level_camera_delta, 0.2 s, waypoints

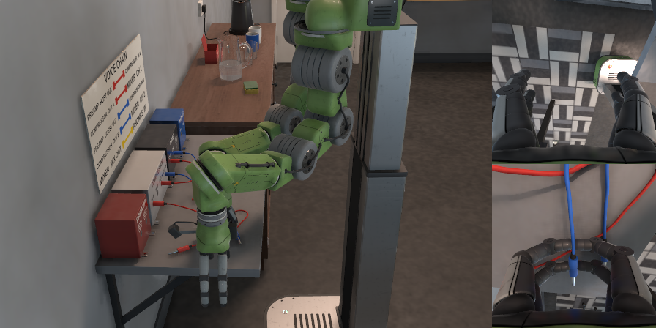R -110 940 1290, 0 100 -1, 99 0 11, 0, tips 19 -8 129, 18 6 129, -18 10 129, -18 -13 128. L -84 752 866, 0 100 0, 1 0 100, 126, tips 18 74 147, 18 -74 147, -18 -74 147, -18 74 147. Base. Camera 962, -1 48 88, 100 3 0

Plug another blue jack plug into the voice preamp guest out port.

R495470499500531500500t500517488i500474481m500476482r500523486 L500500500
